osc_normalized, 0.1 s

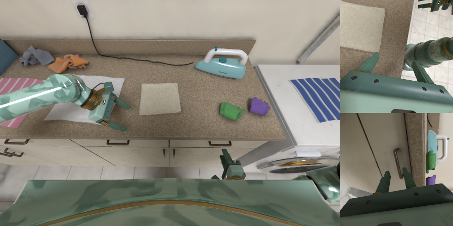R 269 -245 837, 90 0 -43, 43 0 90, 34. L 373 177 997, 0 -57 -82, -100 1 -1, 89. Base. Head 0 58. Camera 105 0 1460, 53 0 -85, 0 -100 0

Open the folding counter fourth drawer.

[0.017, 0.001, -0.007, 0.000, 0.000, 0.000, 0.43, 0.000, 0.000, 0.000, 0.000, 0.000, 0.000, -0.62, 0.000, 0.000, 0.000, 0.000, 0.000]
